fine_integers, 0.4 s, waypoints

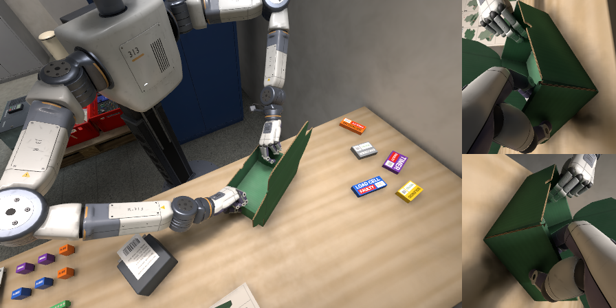R 527 -168 44, 50 18 -85, -2 98 19, 2, tips 15 42 122, 23 59 125, 5 60 125, -10 43 56, -22 42 51. L 537 77 49, 50 -11 -86, 5 99 -10, 20, tips 16 -33 122, 25 -69 125, 11 -68 125, -10 -43 56, -22 -41 51. Base. Camera 717 -387 726, -39 46 -79, 84 53 -11
52651,-16814,4413,380,26056,2622,249,1502,4190,12163,2292,5901,12516,549,5979,12467,-994,4337,5614,-2213,4207,5093,53735,7678,4908,295,26126,-1462,1997,1552,-3330,12250,2465,-6871,12546,1145,-6782,12461,-981,-4323,5631,-2188,-4142,5109,0,0,0

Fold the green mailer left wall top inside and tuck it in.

52746,-17150,3910,494,26095,2527,0,2687,7510,10062,1881,3230,11127,500,3694,11093,-1072,4317,5666,-2183,4213,5100,53876,7834,4089,467,26159,-1144,2214,1603,-3214,12265,2448,-6895,12536,1194,-6882,12454,-999,-4256,5701,-2122,-4145,5187,5,-4,0
